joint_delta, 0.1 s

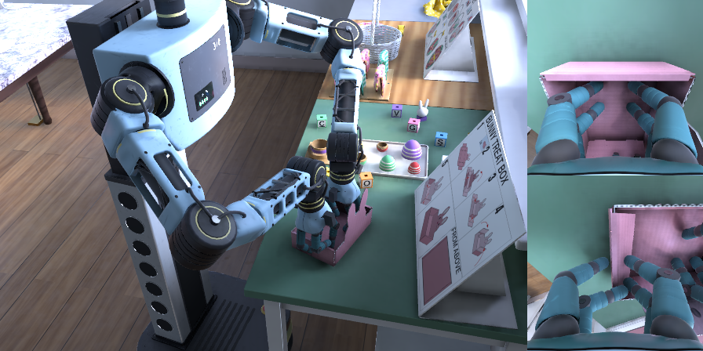R joints 56 31 -91 108 51 -76 5, 376 -49 782, 11 7 -99, 24 96 10, 19, tips 16 -16 130, 19 20 131, -19 20 131, -19 9 113. L joints 73 28 -111 99 69 -65 -117, 389 83 757, 0 0 -100, 97 -25 0, 32, tips 18 25 131, 19 -23 131, -19 -24 131, -19 25 131. Torso joints 713. Base. Camera 647 -873 1648, -35 72 -60, 92 39 -7

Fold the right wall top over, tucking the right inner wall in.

R496498499480511509485499t500500500i500499500m500500500r500467519 L492495495488495507498502t501499500i500497500m500493501r500502501 T498 B500500500
